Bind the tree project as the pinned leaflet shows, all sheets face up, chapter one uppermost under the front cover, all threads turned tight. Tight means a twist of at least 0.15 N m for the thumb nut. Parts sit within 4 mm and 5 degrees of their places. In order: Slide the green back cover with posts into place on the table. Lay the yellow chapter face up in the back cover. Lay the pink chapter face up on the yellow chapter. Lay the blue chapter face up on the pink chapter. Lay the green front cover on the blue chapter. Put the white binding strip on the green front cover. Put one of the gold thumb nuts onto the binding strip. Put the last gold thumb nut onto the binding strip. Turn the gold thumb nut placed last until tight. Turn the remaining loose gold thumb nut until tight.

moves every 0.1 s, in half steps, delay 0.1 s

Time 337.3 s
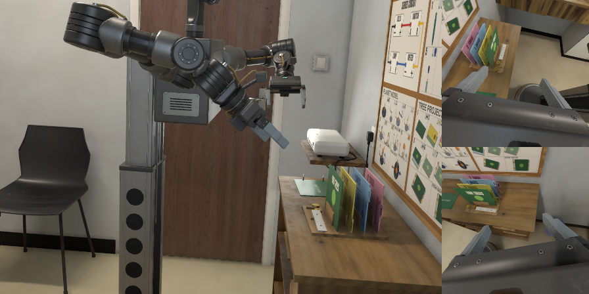C511 R530554549574567513523494403110e418492550 L559550689497565424401506509110e572507802

B500500419
B500500415
B500500414
B500500414
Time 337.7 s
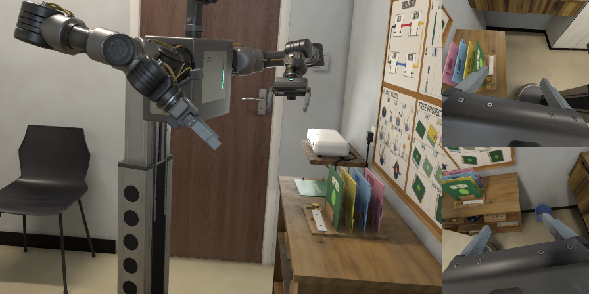C511 R493554537575566495499494400110e384492566 L555549665478565427406506533110e596507772

B500500414
B500500413
B500500413
B500500415
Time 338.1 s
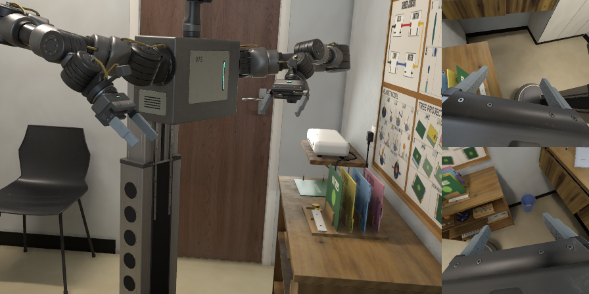C511 R452554535571566476473494404110e355492590 L545549643460565435418506556110e612507736

B500500417
B500500419
B500500422
B500500423
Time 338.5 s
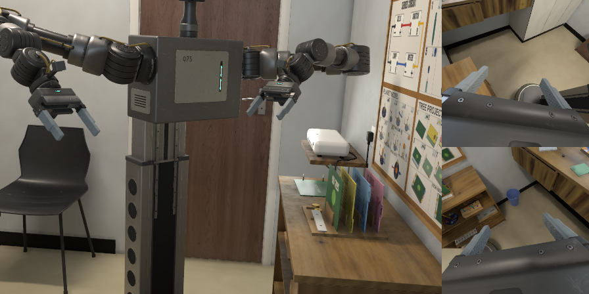C511 R413554543563566459450494413110e333492621 L530549624445565447434506575110e618507697

B500500426
B500500430
B500500435
R502500499 B500500439
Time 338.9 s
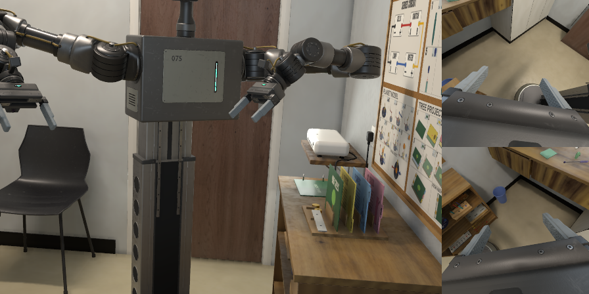C511 R381554558552566446432494427110e320492652 L513549611435565461453506588110e616507663

B500500443
L503500500 B500500447
B500500453
B500500458
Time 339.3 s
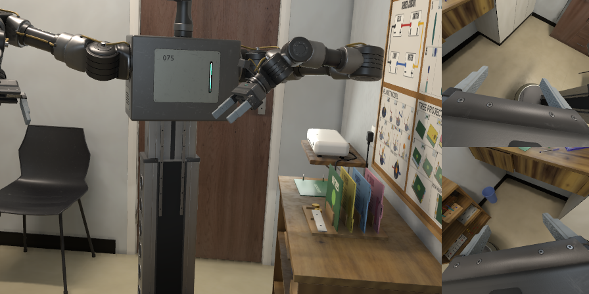C511 R359554574542566438421494440110e315492677 L499549604429565473469506595110e608507637

R503500500 B500500464
B500500470
B500500476
R502498499 B500500481
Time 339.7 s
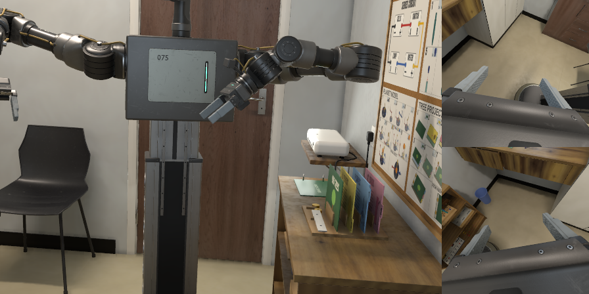C511 R347554587535566434414494449110e315492694 L489549600426565481479506598110e601507621

L501500502 B500500487
R502500499 L503500500 B500500493
L503500500 B504500498
R502500499 B514500501
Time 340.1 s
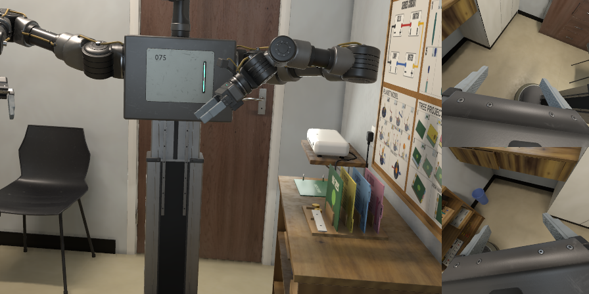C511 R343554591532566432412494453110e315492700 L485549599426565484483506598110e598507616

B528500501
B540500501
B551500500
B558500500
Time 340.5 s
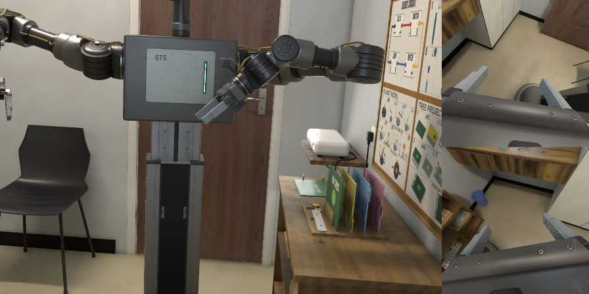C511 R344553582532566432412493453110e316492689 L486549590426565483483506598110e600507605

B561500500
B560500501
B557500500
B549500500
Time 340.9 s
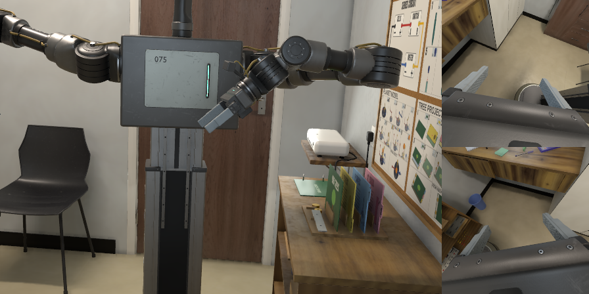C511 R347554555532567432412494452110e318492663 L489549563426565484483506598110e602507580

B539500500
B526500500
B513500500
B504500503
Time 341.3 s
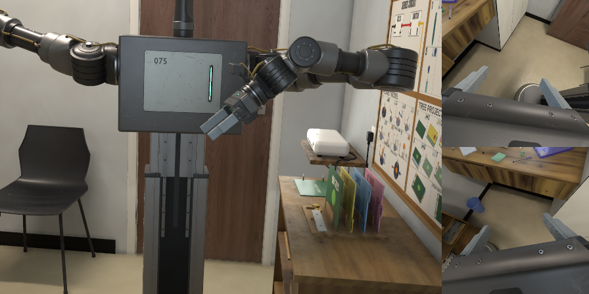C511 R349554537532567433412494452110e320492646 L491550545426565484483505598110e604507563

B499500508
B499500515
B500500523
R504500495 B500500530
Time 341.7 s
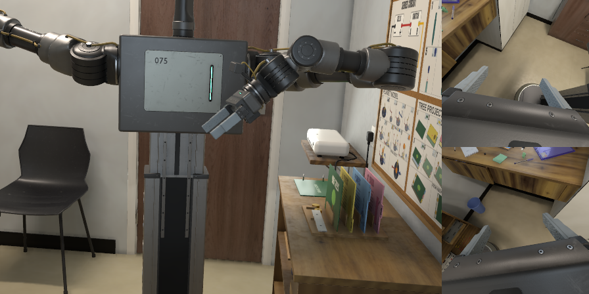C511 R351554535533566433413494451110e320492642 L493549547426565482481506598110e606507565

B500500536
B500500542
R501500502 B500500549
L501500502 B500500554
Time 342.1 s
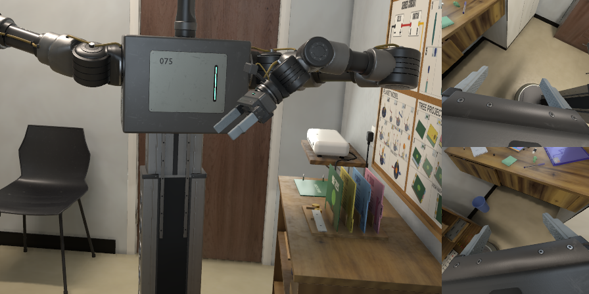C511 R363554522540566437419494442110e321492626 L502549549428565474471506596110e613507579

B500500559
B500500564
L503500500 B500500568
R501498502 B500500573
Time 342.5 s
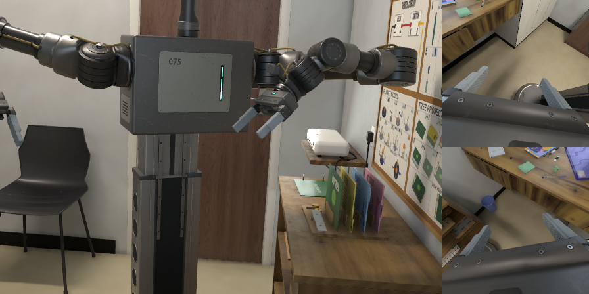C511 R384554505550567445430494429110e325492600 L518549556434565462455506589110e621507605

B500500576
B500500578
B500500581
B500500583
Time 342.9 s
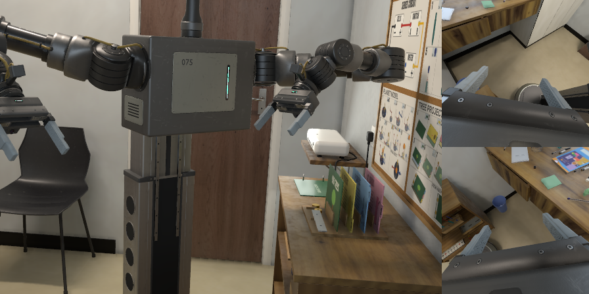C511 R417554490562566458448494415110e337492568 L535549569444565448436506577110e624507641

L500500503 B500500585
R501498502 B500500586
B500500585
B500500586
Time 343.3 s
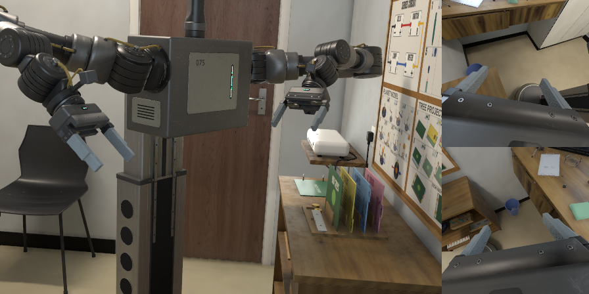C511 R455554481570567474471494404110e358492538 L550549588459565436419506558110e619507679

B500500584
B500500582
B500500580
B500500578
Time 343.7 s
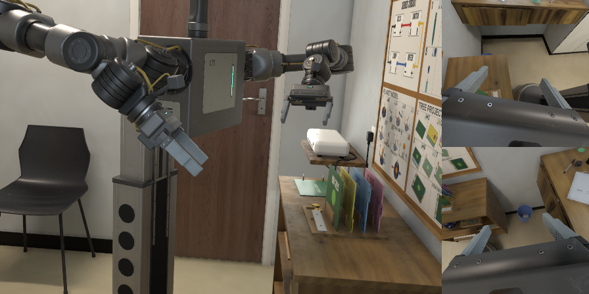C511 R495554483574567493496494400110e387492513 L560549609476565428407506536110e604507715

B500500574
B500500570
B500500566
B500500562
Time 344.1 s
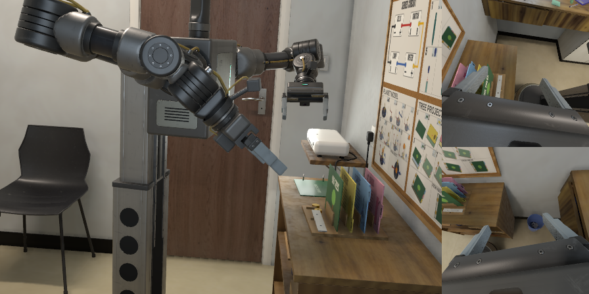C511 R529554492574567510519494402110e417492498 L564549630493565424401506514110e583507743

R499500498 B500500556
B500500550
B500500545
R497500500 L500498497 B500500538
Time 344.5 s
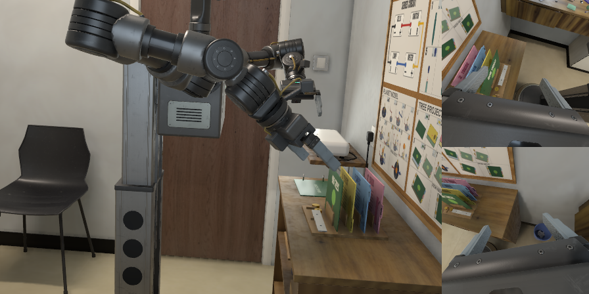C511 R553554505571567522535494407110e442492491 L564549647506565424400506497110e563507761

B500500532
B500500525
B500500519
R499500498 B500500512
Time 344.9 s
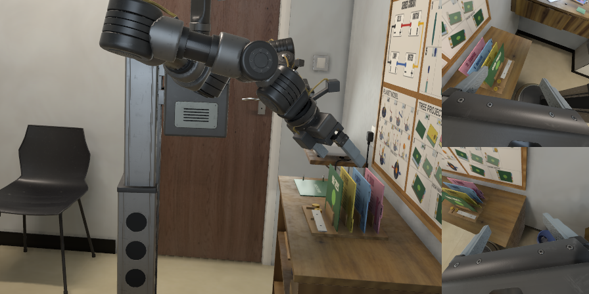C511 R566554514569567529544494411110e456492489 L563549656513565425401506487110e550507770

hold
L499500498
hold
hold
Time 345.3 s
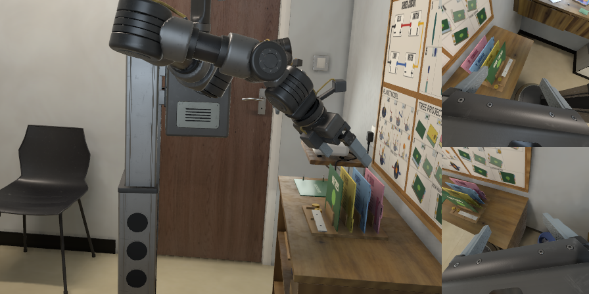C511 R568554516568567531546494412110e460492489 L562549658515565425401506485110e548507771

hold
hold
L515528538501502502500
L531556576503504500500
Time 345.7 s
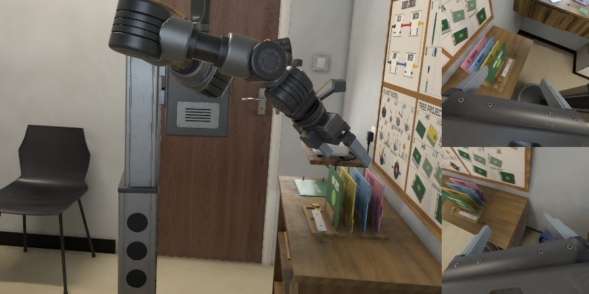C511 R568554515568566531546494411110e459492489 L562549658515565425401506485110e548507771

L540572602504506502500
L541572604502506503497
L540572599502506503500
L539572595503506500496
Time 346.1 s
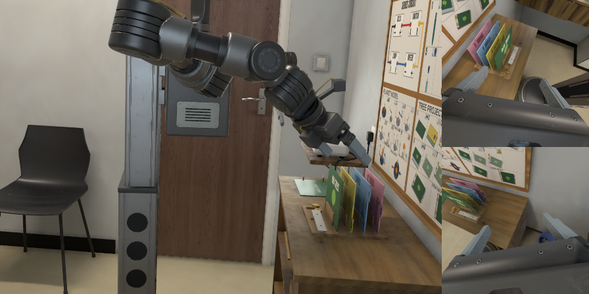C511 R568553516568566531546493411110e459492489 L570564678511567426401504489107e535517782

L539572595504504499500e456518525
L538570596504504502500e470508517
L539572598504506502500
L540572599504506502500
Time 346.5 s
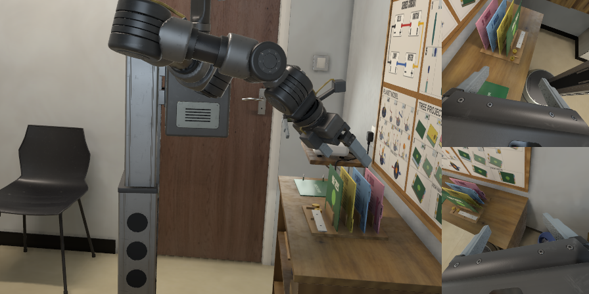C511 R568554515568566531546494411110e459492489 L578578697507568427400503493106e526522788

L540572599504504502500
L541570597504504502500
L541572597506506501500
L541572597506506501500
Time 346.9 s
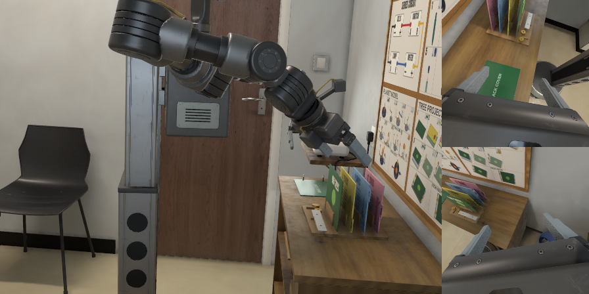C511 R568554515568566531546494411110e459492489 L586592717503570428400502497106e525525788

L541572597506506501500
L538570593504506502500
L536564587504504502500e565504457
L534558577504504502500e567500449
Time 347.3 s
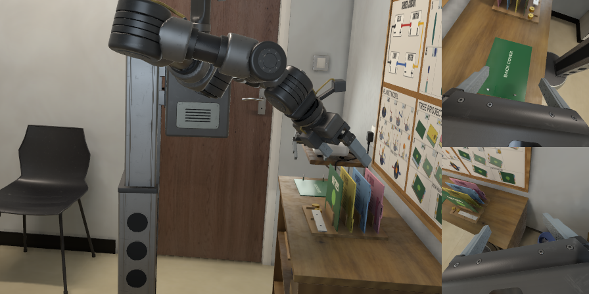C511 R568554515568566531546494411110e459492489 L594607736499571430400501502106e534528782

L529546563506504501500e559500452
L521536546e542508462
L514522529e526508478
L506514518e512508486
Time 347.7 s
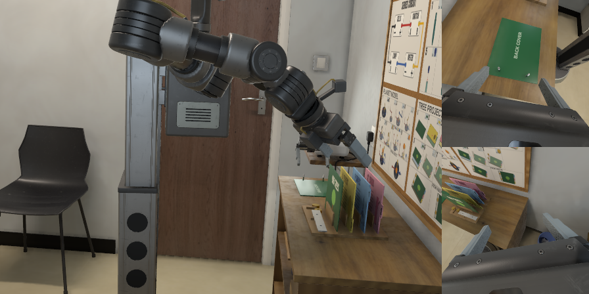C511 R568554515568567531546494411110e459492489 L599616748497573431400500504106e545528773

L503506508e505504494
Le502502499
hold
hold
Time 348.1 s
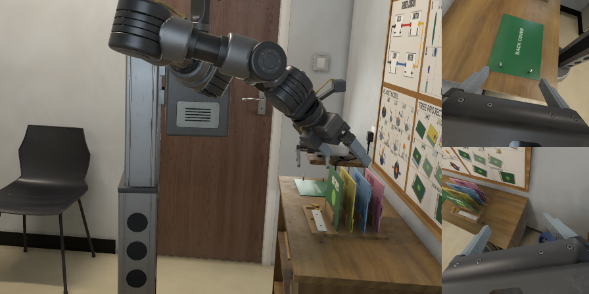C511 R568554515568566531546494411110e460492489 L600617750497573431400500504106e547530771

hold
L498518484
L497536465
L495544456
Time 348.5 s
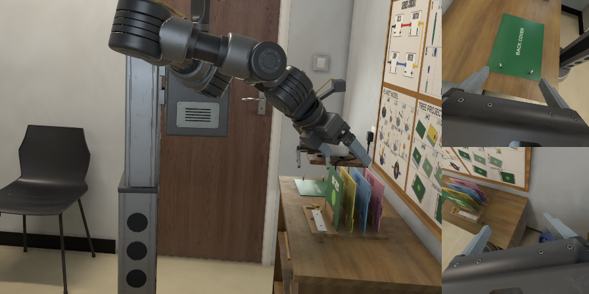C511 R568554515568566531546494411110e459492489 L600619748498573432400500504106e547530771

L499538464
L500528473
L500520480
hold
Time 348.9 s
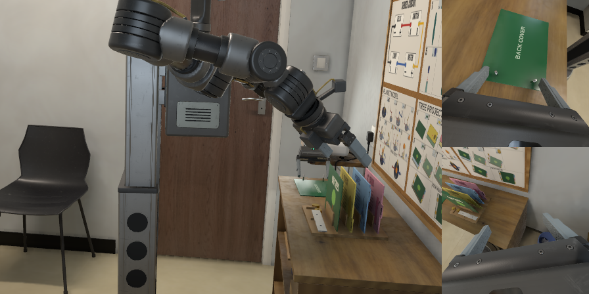C511 R568554515568567531546494411110e459492489 L599626741497573432400500504106e547535770

hold
L500500500
L500500500500500500464
hold
hold
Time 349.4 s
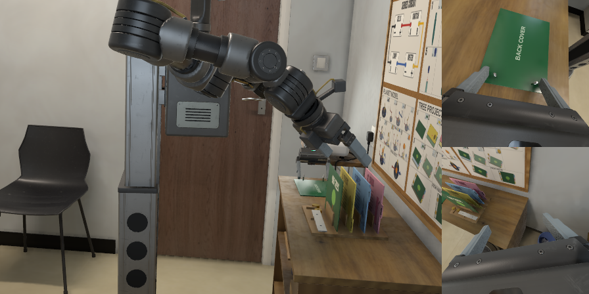C511 R568554515568566531546494411110e459492489 L599627740497573432400500504099e547536769

hold
hold
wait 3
L490500490500488500500
L484500477500474500500
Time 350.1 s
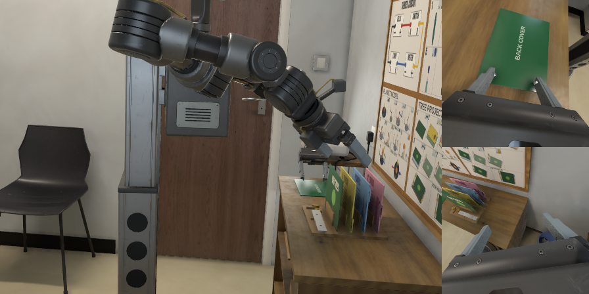C511 R568554515568566531546494411110e459492489 L599627740497573432400500504084e547536769

L476500473500466500500
L474500472500464500500
L476500470500462500500
L478500469497462500500
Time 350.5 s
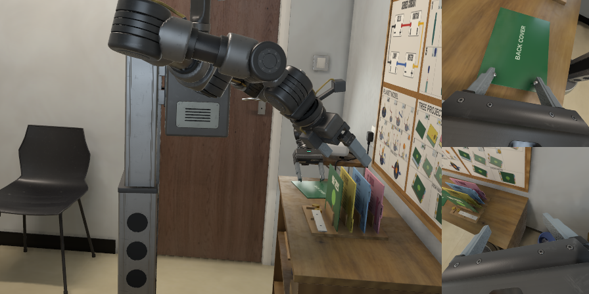C511 R568554515568566531546494411110e459492489 L595627735511574433401500483084e534538780

L476500470497462500500
L475500469497462500500
L475500469499462498500
L475500469499462498500
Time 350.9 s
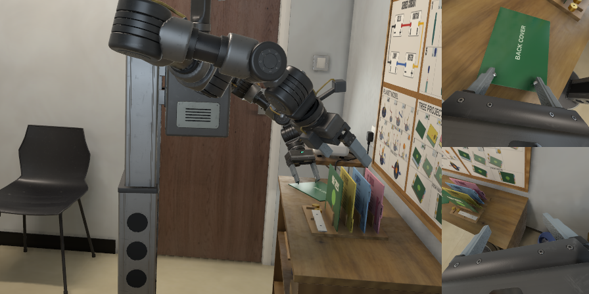C511 R568554515568566531546494411110e459492489 L591627729529574439409500458084e520540787

L476500470499462498500
L476500470499464498500
L474500472499464498500
L474500472499464498500
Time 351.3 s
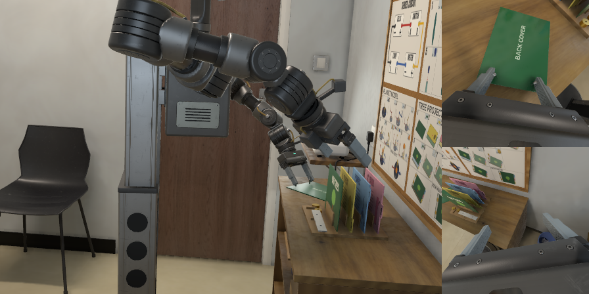C511 R568554515568566531546494411110e459492489 L586627723544574449424500435084e512542790

L474500472499462498500
L474500472499464498500
L474500472499464498500
L474500472499464498500e500528490
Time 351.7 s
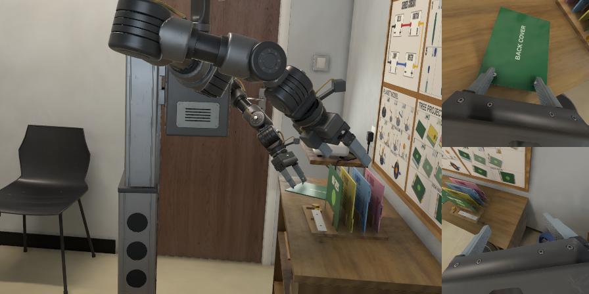C511 R568554515568566531546494411110e459492489 L581627718556573462444500417084e509546790

L474498472499462498500
L473498473499462498500
L473498473499464498500
L474498474499466498500
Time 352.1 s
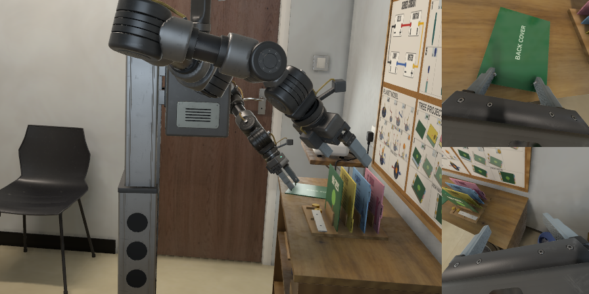C511 R568554515568567531546494411110e459492489 L576627712565573479469500405084e509553787

L478498476499470498500
L482500486500478500500
L491502494500488500500
hold
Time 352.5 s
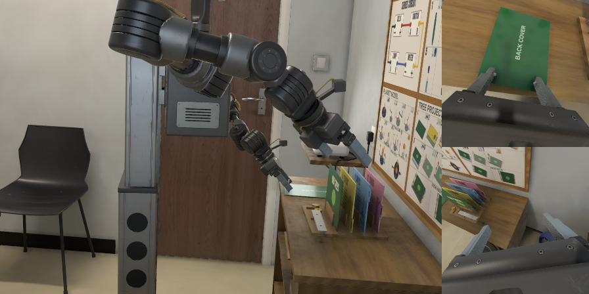C511 R568554515568567531546494411110e459492489 L571627708567573492489500401084e507566781

hold
hold
L502500499499500498516
hold
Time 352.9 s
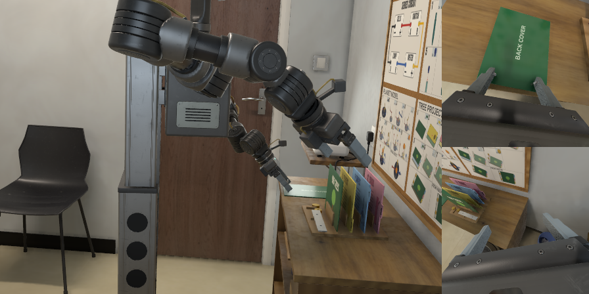C511 R568554515568566531546494411110e459492489 L570627708568573494491500400084e506568780

hold
hold
hold
hold
L493472500500502500500
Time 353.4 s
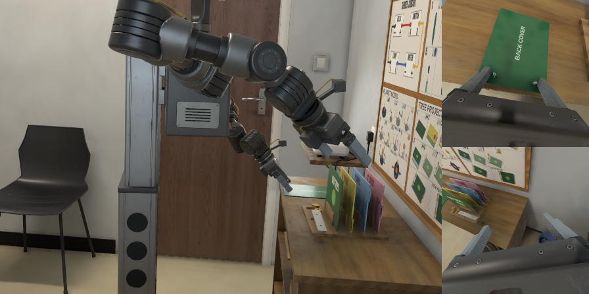C511 R568554515568566531546494411110e459492489 L570627708568573494491500400100e506568779

L489446495500506500482
L501444484499514498500
L517460475498524497500
L526474471498530497500
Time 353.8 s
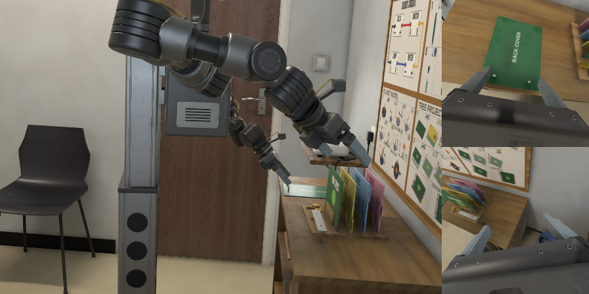C511 R568554515568566531546494411110e459492489 L570619706568573490487499401095e508563782

L530478466496536498482
L539472455493548498500
L547468446492560496482
L551468438492566496500
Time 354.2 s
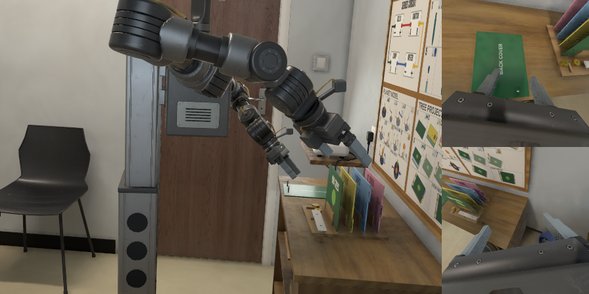C511 R568554515568566531546494411110e459492489 L576613699566570472462498407064e518549785

L552472432494566495491
L552476425494566495500
L550482422494564495495
L548486420492564496500
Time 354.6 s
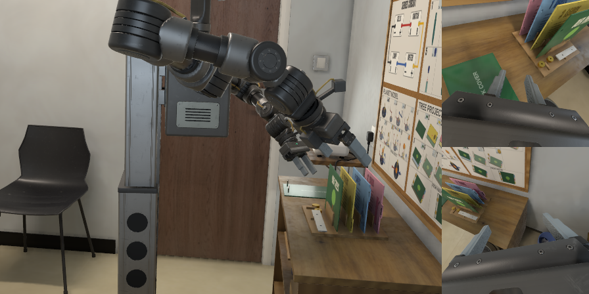C511 R568554515568566531546494411110e459492489 L586608686548566442425496433041e528543782

L546490417491564494496
L546494417492564493500
L542494422492560493497
L536494434494552495500
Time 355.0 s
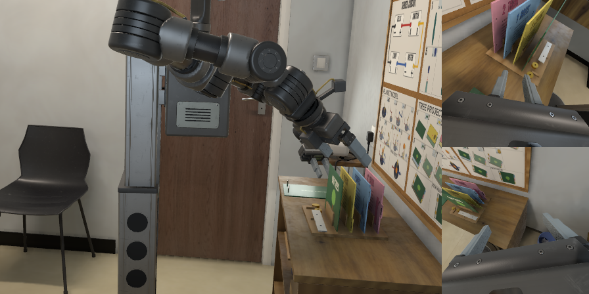C511 R568554515568567531546493411110e459492489 L596606669520561423404497473032e545542769

L527496448495540496500
L516498468498526497500
L510498483499514498500
L502500493500506500500
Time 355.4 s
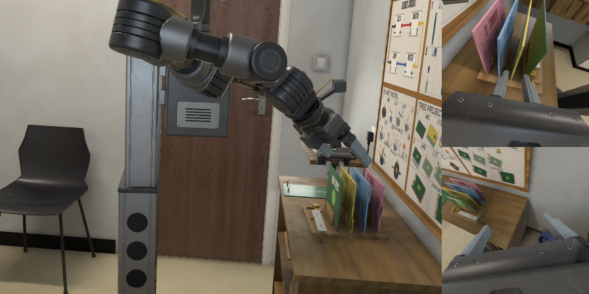C511 R568554515568567531546494411110e459492489 L602605658498557418400500502029e558540755

hold
hold
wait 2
L499510486
L498522470
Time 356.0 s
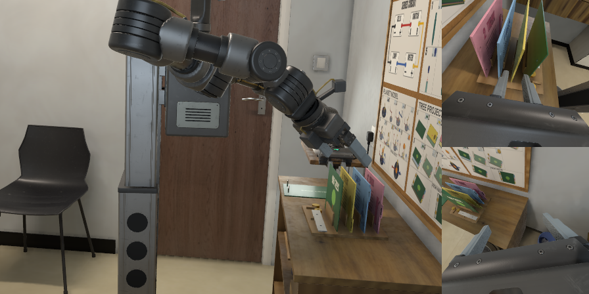C511 R568554515568566531546494411110e459492489 L602605657496557418400500505029e559539753

L496528461
L498524467
L500516476
L500512483
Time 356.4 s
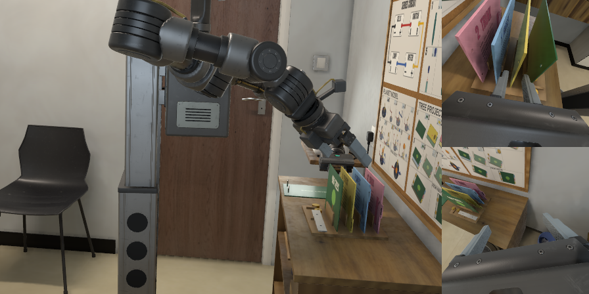C511 R568554515568566531546494411110e459492489 L602609651496557418400500505029e561543748

L499506491
hold
L500500500
L500500500500500500471
hold
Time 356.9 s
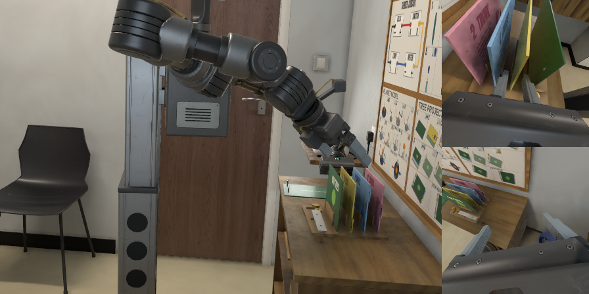C511 R568554515568566531546494411110e459492489 L602611648496557418400500505029e561544746

hold
hold
hold
hold
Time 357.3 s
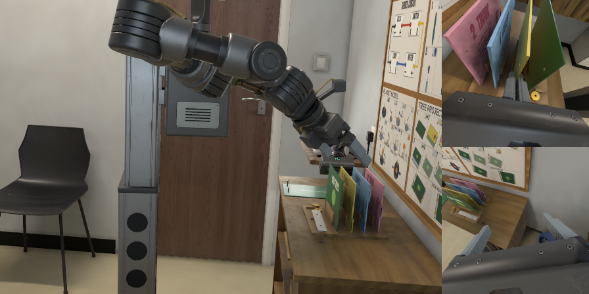C511 R568554515568566531546494411110e459492489 L602611648496557418400500505004e561544746

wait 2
L501480514
L501462529
L502450540
L500452547e489458540
